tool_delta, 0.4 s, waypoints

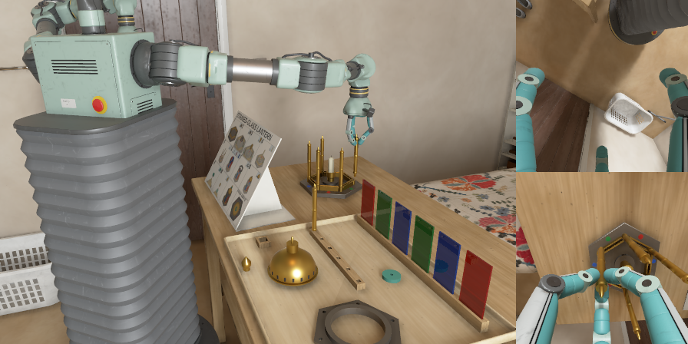R 315 407 1335, -1 100 0, -95 0 30, 7, tips 0 -12 146, 9 6 146, -10 5 146. L -479 166 1596, 0 100 0, -15 0 -99, 142, tips 0 82 147, 71 -41 147, -71 -41 147. Base. Camera 1371, -1 35 93, 100 4 0

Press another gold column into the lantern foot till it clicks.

R498502499500500500505t500519488i475486482m523484482 L498497502500500500500 B497490525
